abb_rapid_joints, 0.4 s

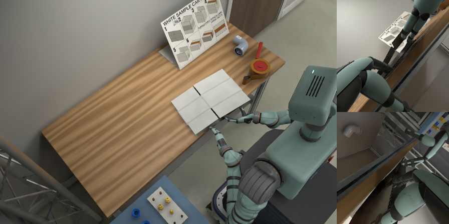R joints 1 38 -49 115 -59 -25 6, 392 -111 34, 98 -10 -14, 8 99 -8, 81, tips 14 -10 103, 18 89 104, 3 90 105. L joints -5 19 -47 110 -46 -40 77, 363 42 -16, 56 -17 -81, -78 23 -58, 81, tips 13 10 103, 18 -89 104, 3 -93 105. Torso joints 262. Base. Camera 6 628 1419, 38 -31 -87, -68 -74 -4
T_ROB_R: MoveAbsJ [0.8,38.0,-48.5,115.0,-58.5,-24.9,5.8], vmax, fine, tool0;
T_ROB_R: g_MoveTo 80.6;
T_ROB_R: Set_thumb [13.9,-9.9,103.2];
T_ROB_R: Set_index [17.7,89.0,104.3];
T_ROB_R: Set_middle [3.0,90.1,105.0];
T_ROB_L: MoveAbsJ [-5.3,18.6,-47.0,109.8,-46.3,-40.2,76.6], vmax, fine, tool0;
T_ROB_L: g_MoveTo 80.6;
T_ROB_L: Set_thumb [12.7,10.3,103.3];
T_ROB_L: Set_index [17.8,-89.0,104.3];
T_ROB_L: Set_middle [3.4,-93.4,104.5];
Set_torso [262.4];
Set_base [0.0,0.0,0.0];

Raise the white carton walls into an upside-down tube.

T_ROB_R: MoveAbsJ [0.6,30.8,-49.1,114.2,-49.5,-39.0,-1.7], vmax, fine, tool0;
T_ROB_R: Set_thumb [10.1,-11.2,102.5];
T_ROB_R: Set_index [17.8,88.8,104.5];
T_ROB_R: Set_middle [3.0,90.0,105.0];
T_ROB_L: MoveAbsJ [-5.0,18.7,-47.1,109.5,-44.9,-40.5,75.9], vmax, fine, tool0;
T_ROB_L: g_MoveTo 73.9;
T_ROB_L: Set_thumb [12.7,10.2,103.3];
T_ROB_L: Set_middle [3.4,-81.1,106.6];
Set_base [-0.1,-0.1,0.0];
